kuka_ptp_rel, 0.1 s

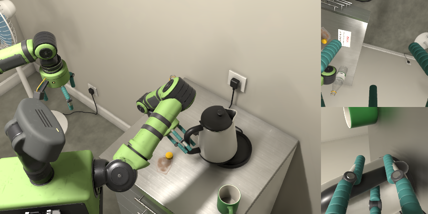R joints -56 137 19 108 104 -102 58, 289 -447 120, -62 -62 -48, -6 65 -76, 33. L joints 135 8 -89 84 134 -101 81, 347 -34 389, 0 0 -100, 0 100 0, 102. Torso joints 744. Camera -537 -324 1340, 65 -2 -76, -8 -100 -4

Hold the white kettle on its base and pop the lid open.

R: PTP_REL {A1 -0.21, A2 0.75, A3 0.70, A4 0.54, A5 0.96, A6 -0.06, A7 1.08}
R: GRIP(0.0)
L: PTP_REL {A1 0.07, A2 0.35, A3 0.08, A4 0.44, A5 0.06, A6 0.07, A7 0.13}
